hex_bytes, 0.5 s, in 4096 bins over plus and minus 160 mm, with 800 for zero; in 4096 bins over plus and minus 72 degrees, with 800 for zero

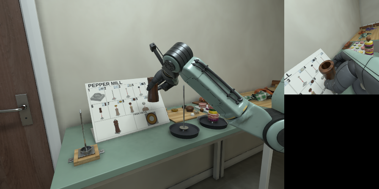R 51 92 655, -59 58 57, 69 -1 72, 39, tips 20 26 148, 31 84 150, 8 84 150, -14 51 68. Base. Camera 325, -1 19 98, 100 6 0

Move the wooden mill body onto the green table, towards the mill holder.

43C47DA118198047EFCB0800800800800800800800800800800800800800800800
